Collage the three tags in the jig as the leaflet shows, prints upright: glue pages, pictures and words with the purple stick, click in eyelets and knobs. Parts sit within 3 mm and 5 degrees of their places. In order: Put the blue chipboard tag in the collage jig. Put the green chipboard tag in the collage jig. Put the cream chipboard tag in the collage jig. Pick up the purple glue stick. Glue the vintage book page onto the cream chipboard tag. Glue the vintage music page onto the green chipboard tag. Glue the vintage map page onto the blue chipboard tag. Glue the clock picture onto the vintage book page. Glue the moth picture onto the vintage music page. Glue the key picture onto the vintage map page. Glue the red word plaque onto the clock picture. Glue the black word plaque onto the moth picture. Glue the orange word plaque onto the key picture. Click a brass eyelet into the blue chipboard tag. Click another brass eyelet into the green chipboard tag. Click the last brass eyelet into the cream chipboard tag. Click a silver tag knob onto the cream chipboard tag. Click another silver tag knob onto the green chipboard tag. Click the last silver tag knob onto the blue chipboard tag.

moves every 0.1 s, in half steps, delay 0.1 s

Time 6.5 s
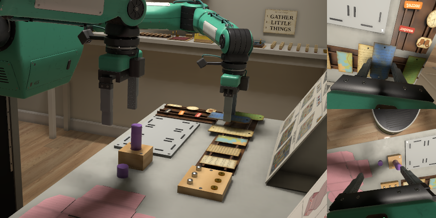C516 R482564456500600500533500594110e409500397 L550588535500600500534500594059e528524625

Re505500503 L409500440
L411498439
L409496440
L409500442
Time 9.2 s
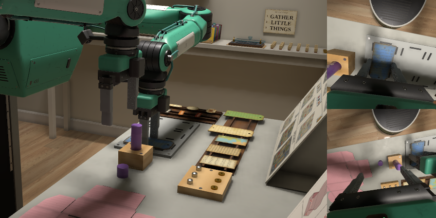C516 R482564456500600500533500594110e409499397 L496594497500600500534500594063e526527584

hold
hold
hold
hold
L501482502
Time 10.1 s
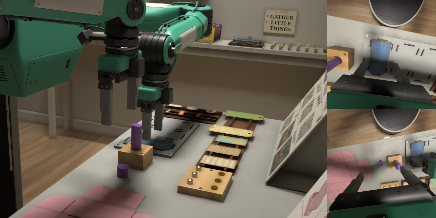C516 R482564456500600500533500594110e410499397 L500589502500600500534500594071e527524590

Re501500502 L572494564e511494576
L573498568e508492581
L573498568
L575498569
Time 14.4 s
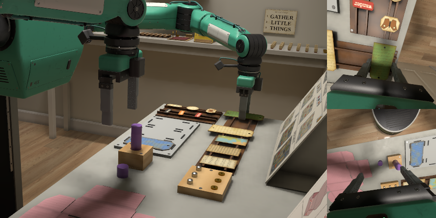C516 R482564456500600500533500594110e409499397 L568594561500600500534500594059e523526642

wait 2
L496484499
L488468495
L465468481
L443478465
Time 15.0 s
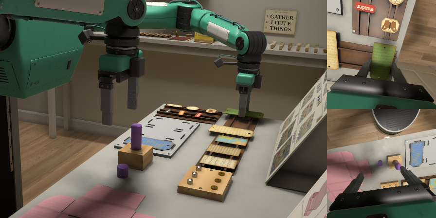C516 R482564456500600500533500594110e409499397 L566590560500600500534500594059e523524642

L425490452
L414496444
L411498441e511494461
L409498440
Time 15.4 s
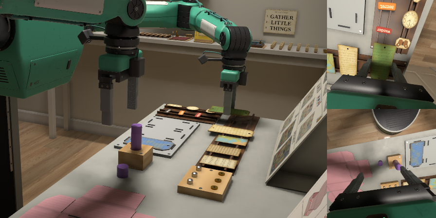C516 R482564456500600500533500594110e409499397 L552588551500600500534500594059e524524639

L409498440
L409498442
L409498442
L411500441e510496436
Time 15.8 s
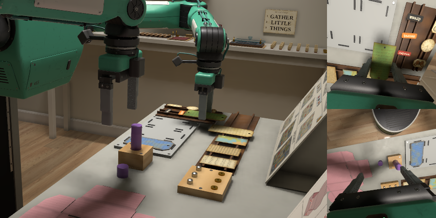C516 R482564456500600500533500594110e409499397 L532588537500600500534500594059e527523629

L411500441
L412498445
L422504450
L435510459
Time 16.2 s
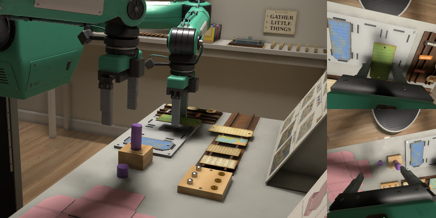C516 R482564456500600500533500594110e409499397 L513588524500600500534500594059e529523614

L456516473
L474520485500500500500
L488514495
hold
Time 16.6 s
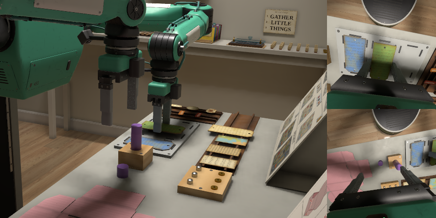C516 R482564456500600500533500594110e409499397 L503593516500600501534499594059e529526604

hold
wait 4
L501498504
hold
L499498502
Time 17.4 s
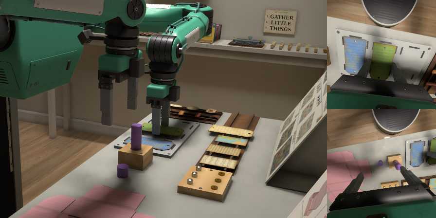C516 R482564456500600500533500594110e409499397 L503593516500600500534500594059e529526605

hold
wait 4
L499504502
L499508502
L499508502
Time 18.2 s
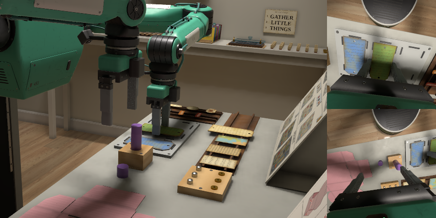C516 R482564456500600500533500594110e409499397 L503593517500600500534500594059e529526605

L499506502
hold
L499502502
hold
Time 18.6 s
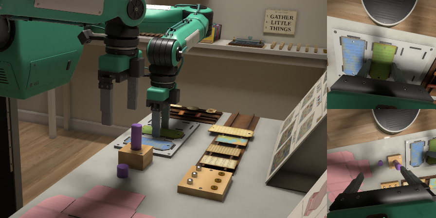C516 R482564456500600500533500594110e409499397 L503595517500600500534500594059e529527605

L499498502500500500510
L499498502500500500508
hold
hold
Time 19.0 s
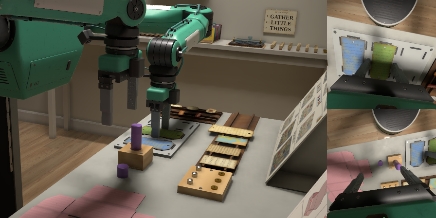C516 R482564456500600500533500594110e409499397 L503595517500600500534500594067e529527605

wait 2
R503500511 L501486502
R508504520500502500460 L505472503500500500504
R516508533498500501460 L527468506
R523508541498500501460 L551472510e501478523
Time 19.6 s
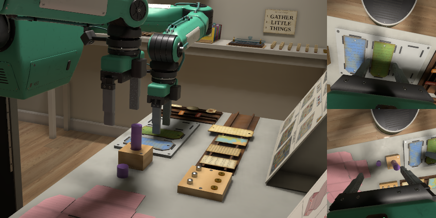C516 R484566460500600500534500594089e414499399 L505590517500600500534500594071e529525606

R526508544500500500460 L575482513
R521508542500500500474 L590494515
R516508533 L594500515
R511504524 L597498517499502498500
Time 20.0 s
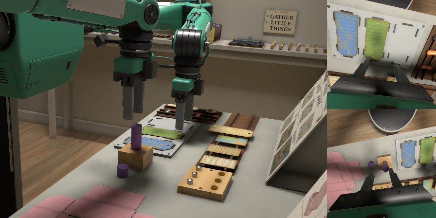C516 R489568468499600500534501594044e424497403 L524589520499600500534500594071e529524612

L594498515
R499498504 L592498514e500500506
L581498513e500496500
L568496511
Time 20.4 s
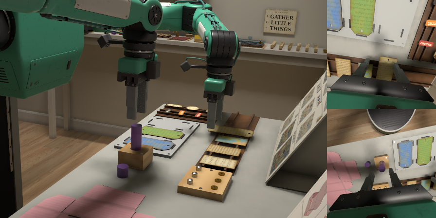C516 R489568470500600500534500594044e425497404 L542588523500600500535500594071e529524614

L548498508
L531498505
L516498504
hold
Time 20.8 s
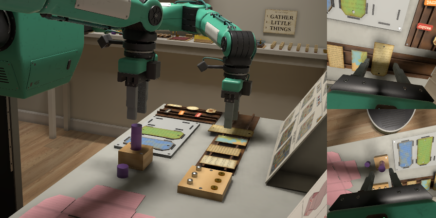C516 R489568470500600500534500594044e426497404 L552588524500600500535500594071e529524614

L498498501
hold
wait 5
R499516502 L498512501500500500496
R499536502 L498524499
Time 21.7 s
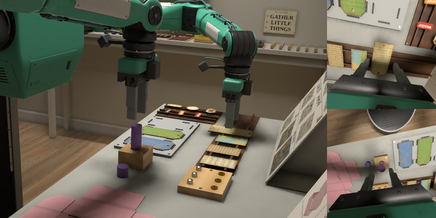C516 R489568470500600500534500594044e426497404 L552588524500600500535500594071e529524614

R498554501 L499526498
R498560501e517522501 L500520500
R497552503 L496512501
R497534503 L497502503498502501500
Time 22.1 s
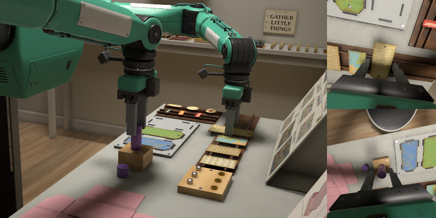C516 R490579470500600500533500594044e428501403 L552594524500600500535500594067e529527613

R499516502 L499498502
L499498502500500500500
L498498501
R498498501 L498498501500500500484
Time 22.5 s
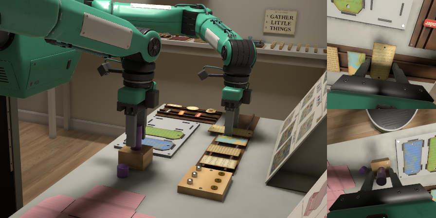C516 R489584470500600500534500594044e429503403 L552594524500600500535500594067e529527613

hold
hold
hold
R498498501500500500468
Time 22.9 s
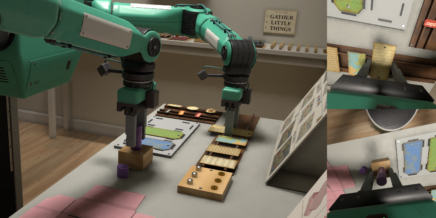C516 R489584470500600500534500594044e429503403 L552594524500600500535500594059e529527613

hold
hold
hold
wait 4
L497482503
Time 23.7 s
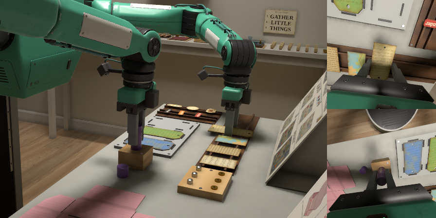C516 R489584470500600500534500594023e429503403 L552594524500600500535500594059e529527613

L489468505
L462470512
L433480520e498488528
L413488529500498500500e497490532
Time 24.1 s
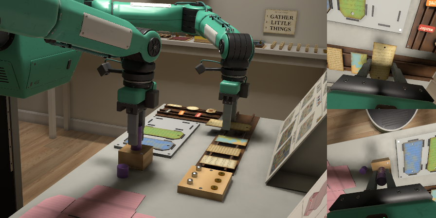C516 R489584470500600500534500594023e429503403 L546589525500600500535500594059e529524617

L401494532e496494537
L395498534e496496528
L397500531
L406506528
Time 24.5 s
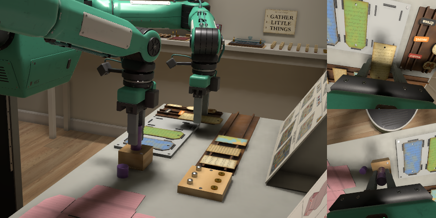C516 R489584470500600500534500594023e429504403 L525588532501600500535500594059e528523625

L424510525
L449518518
L467522510501498502500
L485514505
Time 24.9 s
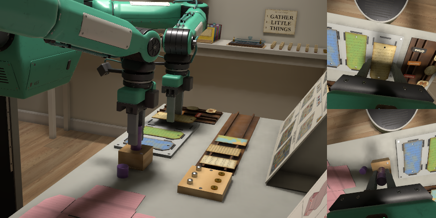C516 R489584470500600500534500594023e429504403 L512591536500600500534500594059e528525626

hold
hold
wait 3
L498502501
L498504501
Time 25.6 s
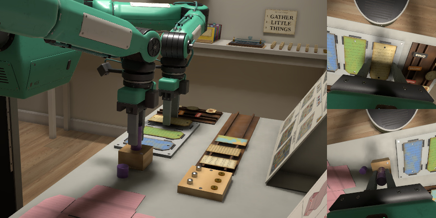C516 R489584470500600500534500594023e429503403 L510593536500600500534500594059e528526626

L498506501
L498506501
L499504502
L499502502
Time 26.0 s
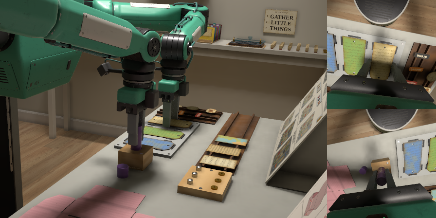C516 R489584470500600500534500594023e429503403 L510594536500600500534500594059e528527626

hold
L498500501500502500510
L498498501500502500508
hold
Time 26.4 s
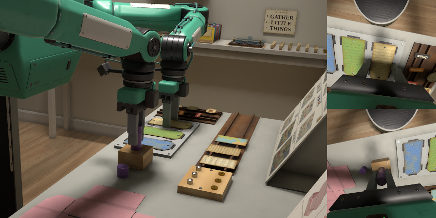C516 R489584470500600500534500594023e429504403 L510595536500600500535500594069e528527626

hold
hold
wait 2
R499492502 L501486502
R498484501e503498503 L504472505500500500494e500480506
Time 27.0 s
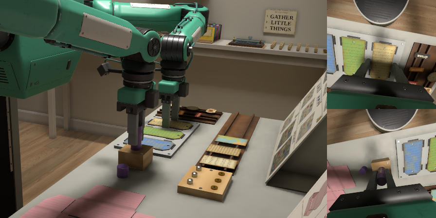C516 R489584470500600500534500594023e429504403 L510594536500600500535500594067e528527626

R498472501e496486501 L518468519
R499462502 L538472535
R502456512 L557482550
R509456524 L570490558
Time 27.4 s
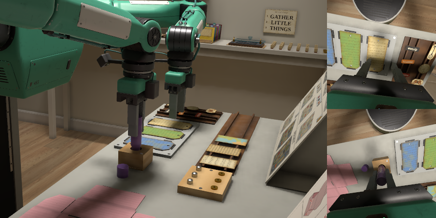C516 R489576471500600500534500594023e428500404 L518588543499600500535500594061e526523635

R521468550 L575496563
R530484572e570480546 L575496563
R536496585e582482557 L575496563
R537498589e581488561 L570496560499498498500
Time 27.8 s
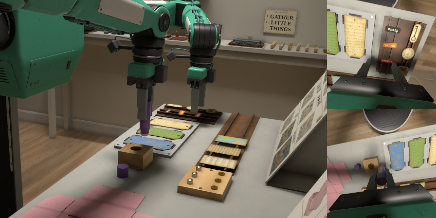C516 R495572483499600500534501594023e437496409 L533587555499600500535500594061e522523645

R537498589 L561496550
R537498589 L550496541e489494524
R537498589 L536496531
R537498589 L525496520
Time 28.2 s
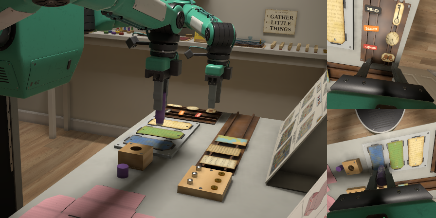C516 R503572503499600500534501594023e454494424 L545587565500600499534501594061e519523654

R537498587499500498500e561498576 L512498511
R537498587e557500579
R537502587e553508580
R536510583e548514577
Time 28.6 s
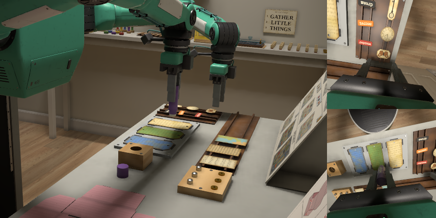C516 R513572525499600499534501594023e470494445 L548587568500600500534501594061e518522655

R529526567
R518542547
R509544524
R503536511
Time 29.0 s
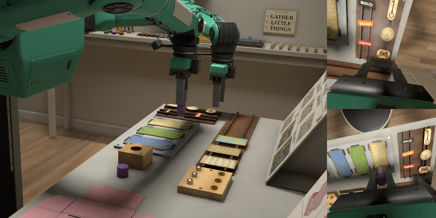C516 R517579536499600499534501594023e476498455 L548587568500600500534500594061e518522655

R499522504
R494512502
R480504504
R465504509
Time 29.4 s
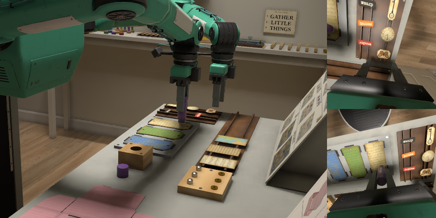C516 R516583538500600500534500594023e478501457 L548587568500600500534500594061e518522655

R460504512 L498498499
R456504513
R456504513e499494504
R457504511
